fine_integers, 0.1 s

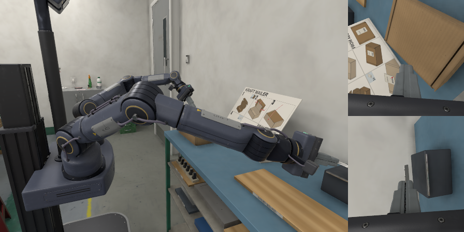R 727 -626 146, 93 -24 -27, -28 0 -96, 0. L 646 79 161, 26 -67 -70, -25 65 -72, 0. Base. Camera 159 -932 406, 33 91 -26, 94 -34 0
72702,-62576,14599,-13180,15836,-12751,13,64617,7852,16080,-5076,27243,-11511,0,0,0,0

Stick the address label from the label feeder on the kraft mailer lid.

72783,-62570,14601,-13181,15825,-12746,0,64644,7836,16061,-5080,27240,-11521,0,6,-1,0
